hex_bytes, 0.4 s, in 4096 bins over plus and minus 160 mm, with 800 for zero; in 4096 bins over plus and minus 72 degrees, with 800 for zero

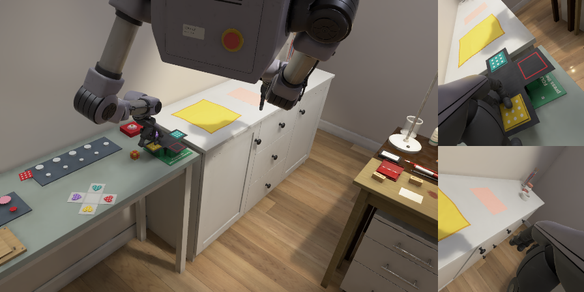R 270 677 1396, 0 100 0, 36 0 93, 96, tips 15 -12 123, 26 105 124, 5 106 125, -16 106 122, -40 102 103. L -206 813 1183, -13 97 -21, -49 -25 -83, 29, tips 16 -16 108, 24 -77 111, 5 -43 74, -11 -40 66, -27 -38 59. Base. Camera 872, 5 55 83, 100 -10 0

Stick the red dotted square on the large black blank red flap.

800800800800800800000800800800800800800800800800800800800800800800649A7079881C8BD5D0ACC7FF81780D7FE80D7F8800800800800800800800800800800800800
